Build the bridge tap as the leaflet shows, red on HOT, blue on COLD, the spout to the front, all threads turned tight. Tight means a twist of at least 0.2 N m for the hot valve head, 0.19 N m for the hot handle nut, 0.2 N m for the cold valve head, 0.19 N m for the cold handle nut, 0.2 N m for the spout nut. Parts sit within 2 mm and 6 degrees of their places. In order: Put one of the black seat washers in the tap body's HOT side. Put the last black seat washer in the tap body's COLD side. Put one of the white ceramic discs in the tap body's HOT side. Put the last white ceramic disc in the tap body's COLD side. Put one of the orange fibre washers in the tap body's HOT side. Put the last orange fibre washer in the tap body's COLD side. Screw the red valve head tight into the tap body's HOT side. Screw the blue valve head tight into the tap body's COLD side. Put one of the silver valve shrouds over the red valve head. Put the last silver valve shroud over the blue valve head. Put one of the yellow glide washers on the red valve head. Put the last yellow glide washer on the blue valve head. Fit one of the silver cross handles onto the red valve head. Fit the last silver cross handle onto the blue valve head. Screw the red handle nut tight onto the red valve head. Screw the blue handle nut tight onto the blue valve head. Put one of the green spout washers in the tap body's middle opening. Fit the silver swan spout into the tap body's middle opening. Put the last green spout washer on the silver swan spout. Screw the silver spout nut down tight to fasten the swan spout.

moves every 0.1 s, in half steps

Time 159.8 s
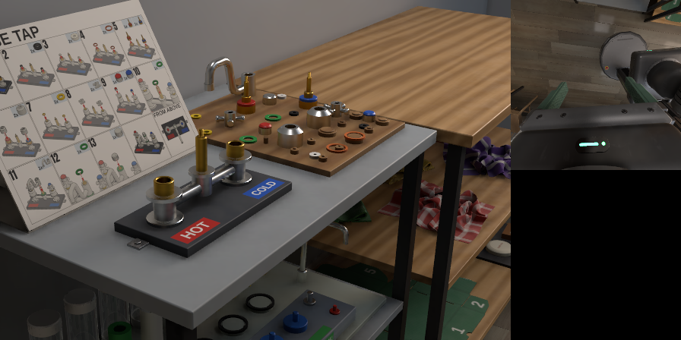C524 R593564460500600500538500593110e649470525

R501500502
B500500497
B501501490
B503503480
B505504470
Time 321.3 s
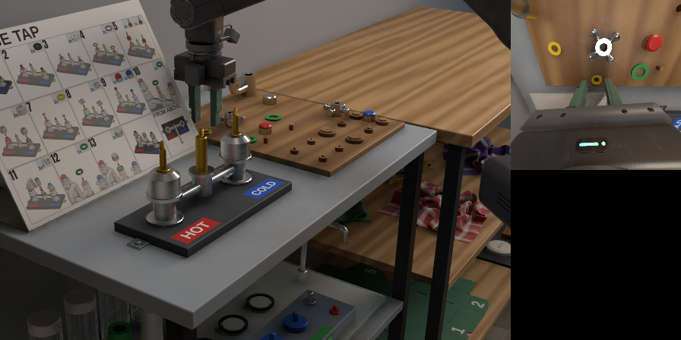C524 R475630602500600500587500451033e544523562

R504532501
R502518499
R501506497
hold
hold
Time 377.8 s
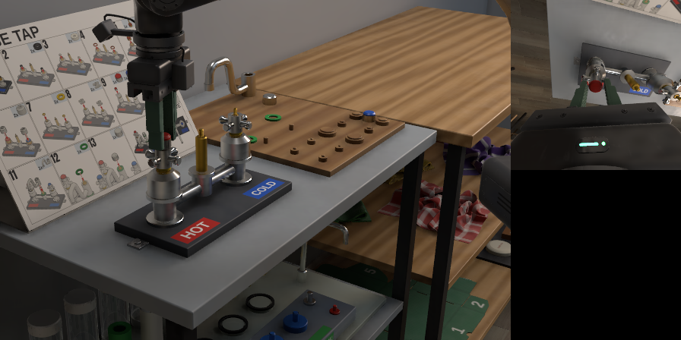C524 R465603508500600500520500598031e552509513

R503500501499380498500
R501498502500382500500
R501498502500382500500
R503498501500380500500
R502500499500380500500
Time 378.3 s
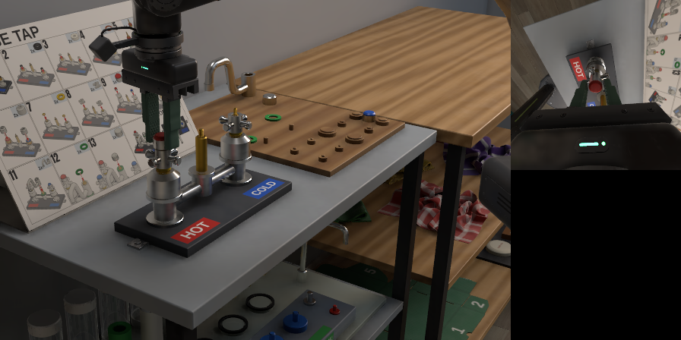C524 R465603508501600500420500560031e551509513

R502498499500382500500
R503498501500382500500
R503498501498380501500
R503500501498380501500
R501500502500390500469
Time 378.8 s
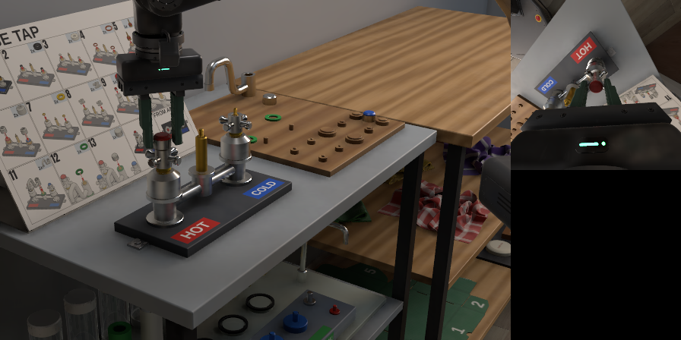C524 R465603508500600500406500465031e551509513

R501498502500430500500
hold
hold
R503498501501508502500
R503498501501550502500
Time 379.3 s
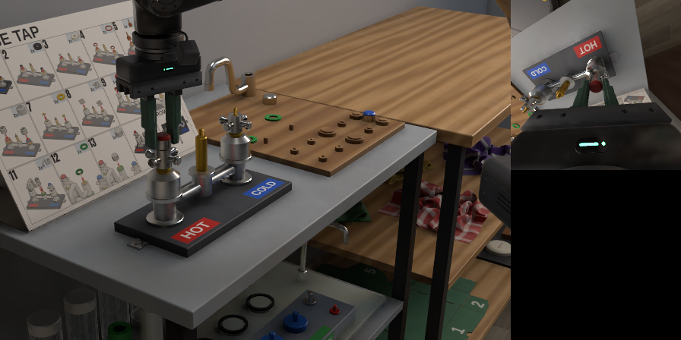C524 R465603508500600501418500443024e551509513

R503498501500596500500
R503498501500616500500
R503498501500618500500
R503498501500618500500
R503498501500620500500
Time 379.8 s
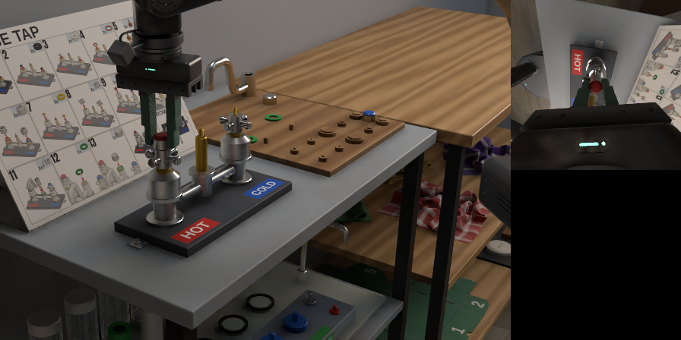C524 R465603508500600500411500546024e551509513

R503498501500620500500
R503498501500620500500
R503498501500620500500
R503498501500618500500
R503498501500618500500
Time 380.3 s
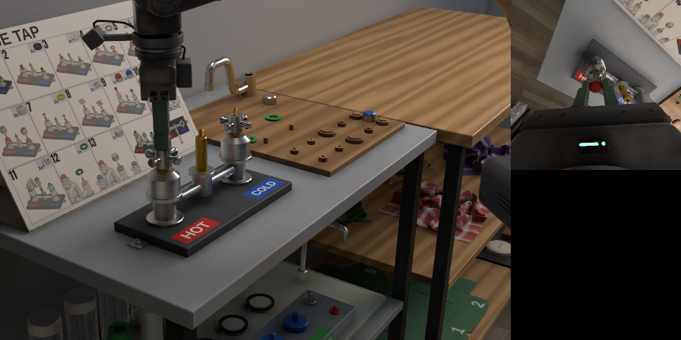C524 R465603508500600500503500600024e551509513

R503498501500620500500
R503498501500620500500
R503498501500620500500
R503498501500620500500
R503498501500620500500
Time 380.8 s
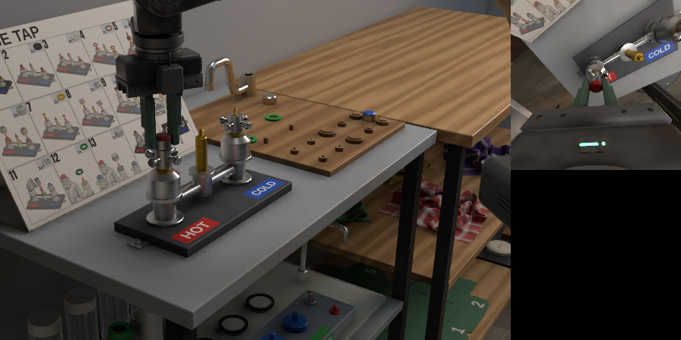C524 R465603508500600500592500540024e551509513

R503498501500618500500
R503498501500618500500
R503498501500620500500
R503498501500620500500
R503498501500620500500
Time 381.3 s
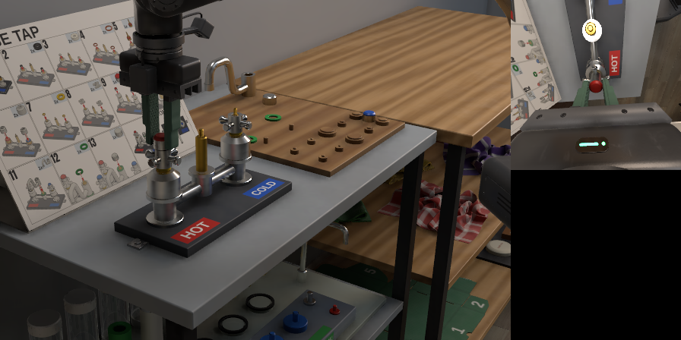C524 R465603508500600500576500435024e552509513

R503498501500612500510
R503498501500570500507
hold
hold
R503500501500500500500
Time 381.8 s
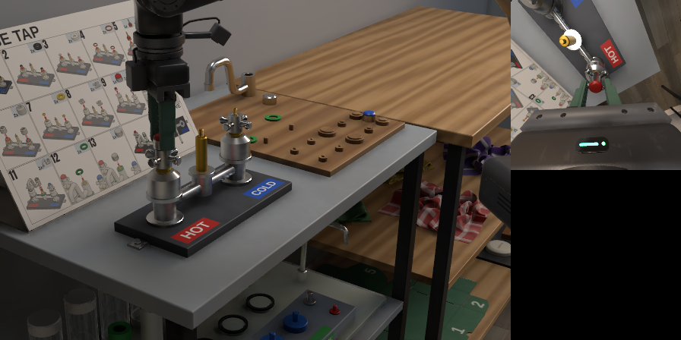C524 R465603508500600500542500409031e552509513

R501500502
hold
hold
R503498501
hold
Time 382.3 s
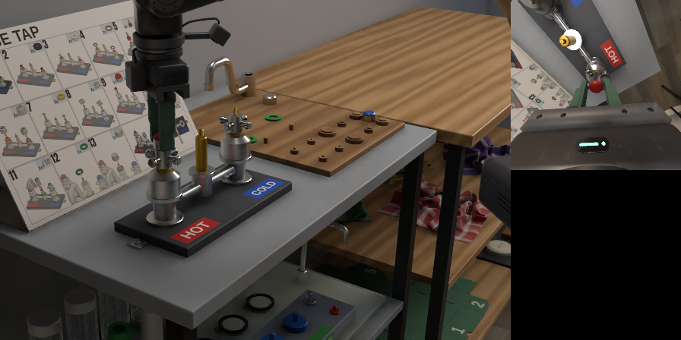C524 R465603508500600500542500409031e551509513

hold
R503498501500450500500
R503498501500400500500
R503500501500382500500
R501500502500382500500
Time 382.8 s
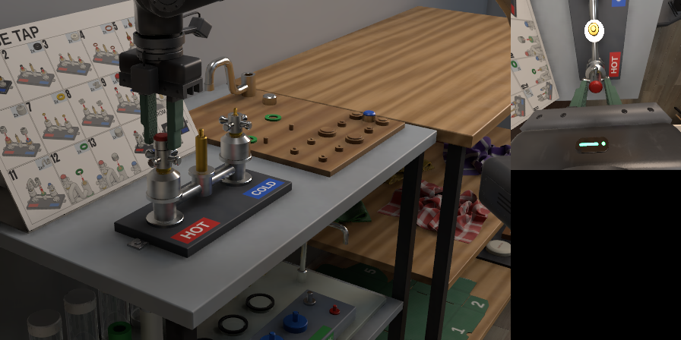C524 R465603508500600500591500458031e552509513

R501498502500380500500
R503498501500380500500
R503498501500380500500
R503498501500380500500
R503498501500382500500
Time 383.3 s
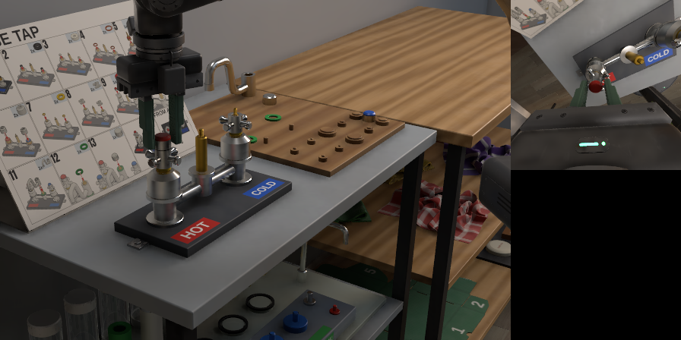C524 R465603508500600500577500564031e551509513

R503500501500382500500
R501500502500380500500
R501498502500380500500
R503498501500382500500
R503498501500382500500
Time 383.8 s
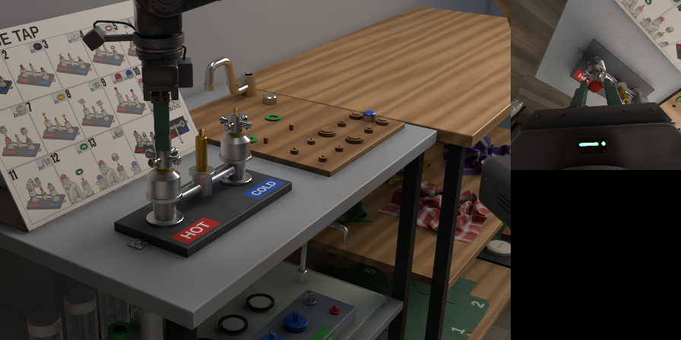C524 R465603508500600500476500597031e551509513

R503498501500380500500
R503498501500380500500
R503500501500380500500
R500500500500380500500
R500498500500382500500
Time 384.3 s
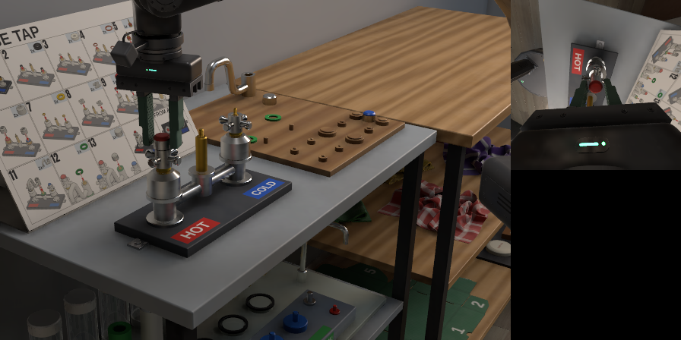C524 R465603508501600500402501520031e551509513

R503498501501382502500
R503498501501380502500
R503498501500388500469
R503498501500430500500
hold
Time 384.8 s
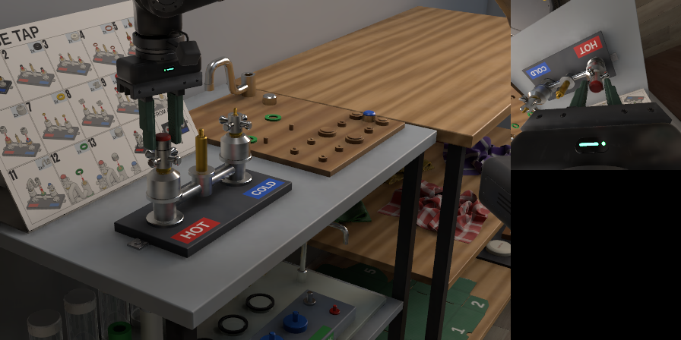C524 R465603508500600500422500438026e551509513

hold
R503500501500500500500
hold
R503500501500508500500
R503500501500550500500
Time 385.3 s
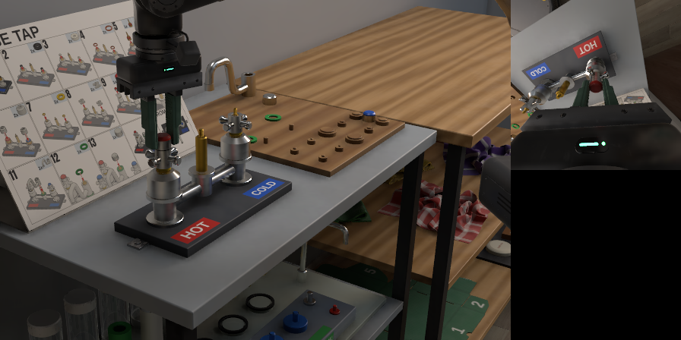C524 R465603508500600500418500443024e551509513

R503500501500596500500
R503500501500616500500
R503500501500618500500
R503500501500618500500
R503500501500620500500
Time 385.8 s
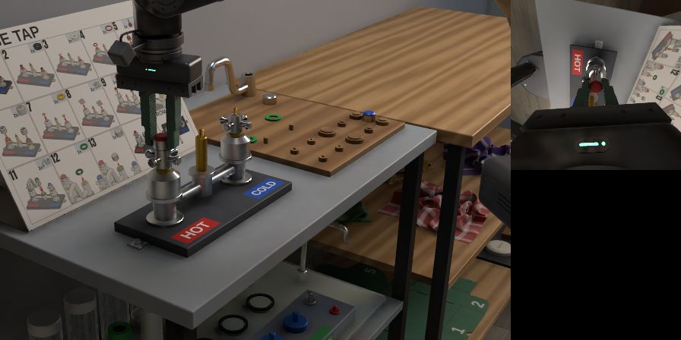C524 R465603508500600500411500546024e551509513

R503500501500620500500
R503500501500620500500
R503500501500620500500
R503500501500620500500
R503500501500618500500
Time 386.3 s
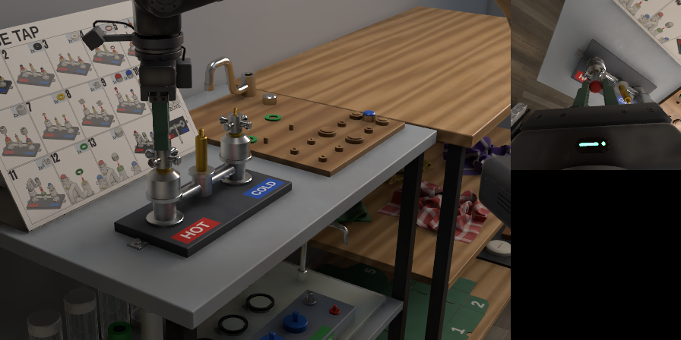C524 R465603508500600500492500600024e551509513

R503500501500618500500
R503500501500620500500
R503500501500620500500
R503500501500620500500
R503500501500620500500
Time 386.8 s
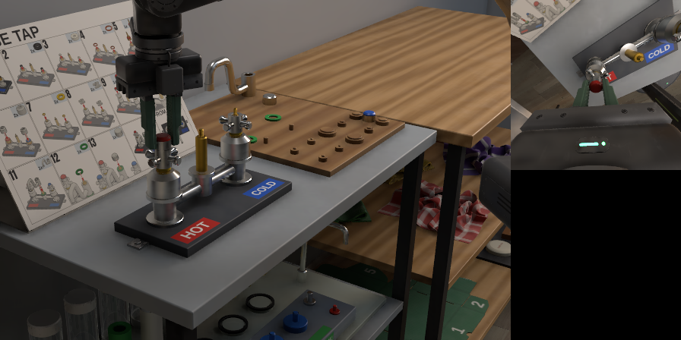C524 R465603508500600500592500540024e551509513

R503500501500620500500
R503500501500618500500
R503500501500618500500
R503500501500620500500
R503500501500620500500
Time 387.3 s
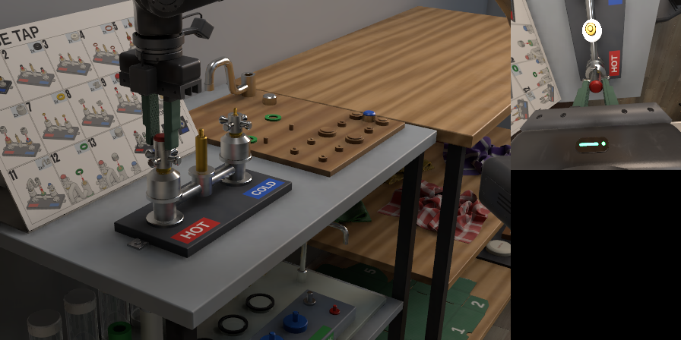C524 R465603508500600500576500435024e551509513

R503500501500612500510
R503500501500570500507
R503500501500524500500
hold
hold
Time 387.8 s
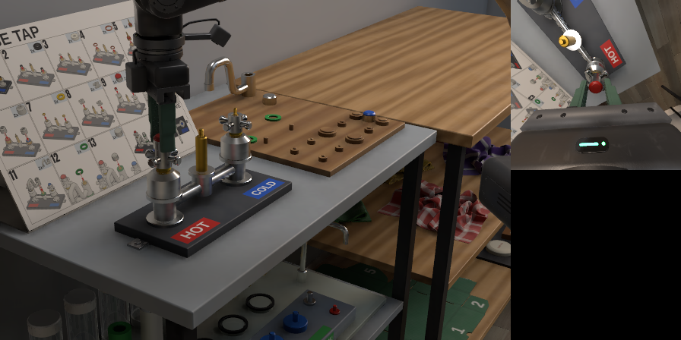C524 R465603508500600500542500409031e551509513

hold
hold
hold
R501498502500450500500
R501498502500400500500
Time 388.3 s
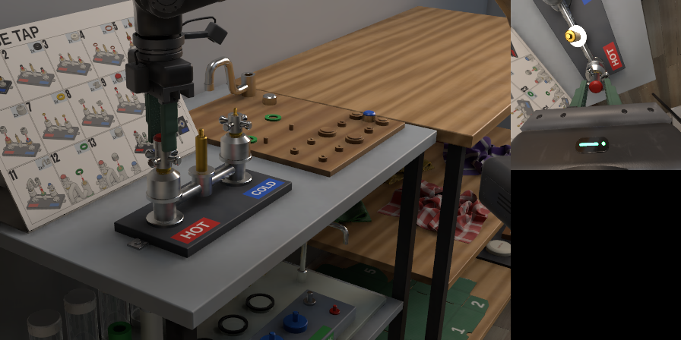C524 R465603508500600500555500417031e551509513

R503498501500384500500
R503498501500382500500
R503498501500380500500
R503498501500380500500
R503498501500382500500
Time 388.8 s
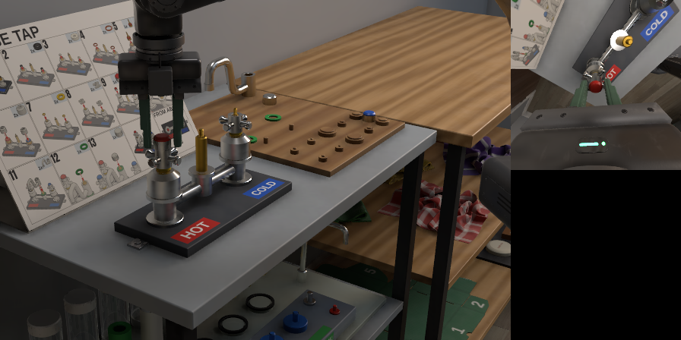C524 R465603508500600500597500524031e551509513

R501498502500382500500
R501498502500382500500
R503500501500380500500
R503498501500380500500
R503498501500382500500
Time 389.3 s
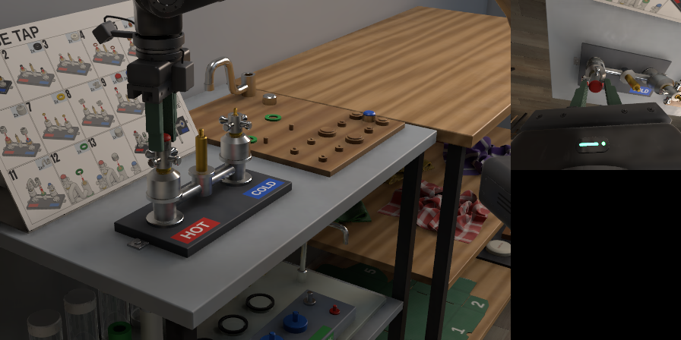C524 R465603508500600500532500595031e551509513

R503498501500382500500
R503500501500380500500
R501498502500380500500
R501498502500382500500
R503498501500382500500
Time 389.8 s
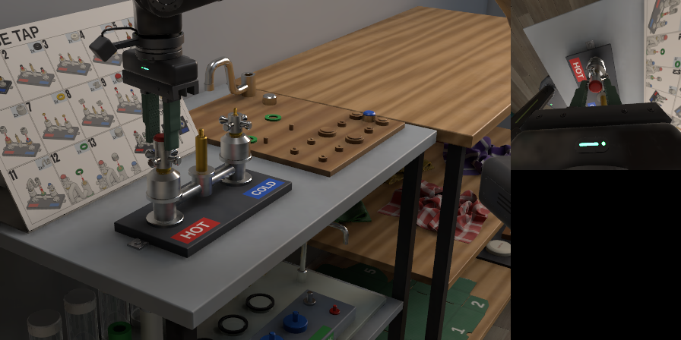C524 R465603508500600500421500561031e551509513

R503500501500380500500
R502500499500380500500
R502498499500382500500
R503498501500382500500
R501498502500382500500
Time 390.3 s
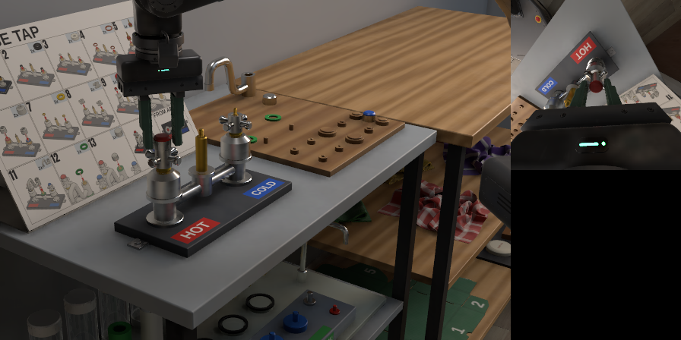C524 R465603508500600500410500456031e551509513

R501500502500380500500
R503498501500388500469
R503498501500432500500
R503498501499476503500
hold
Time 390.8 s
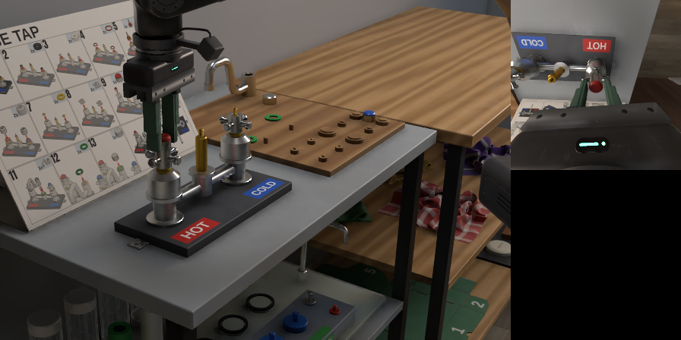C524 R465603508500600500455500410026e551509513

R503498501500500500500
hold
R501498502500508500500
R501498502500550500500
R501498502500596500500
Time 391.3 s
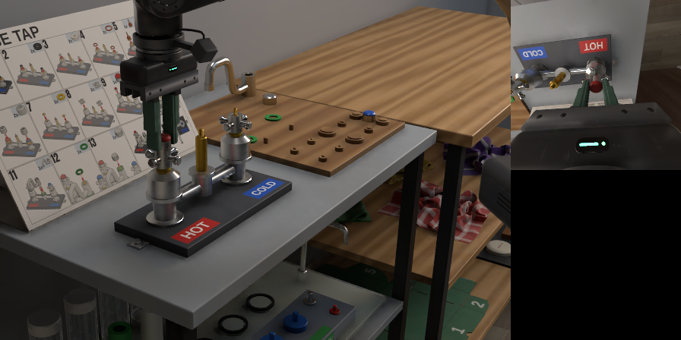C524 R465603508500600500442500419024e551509513

R501498502500616500500
R503498503500618500500
R503498503500618500500
R503498503500620500500
R503498503500620500500
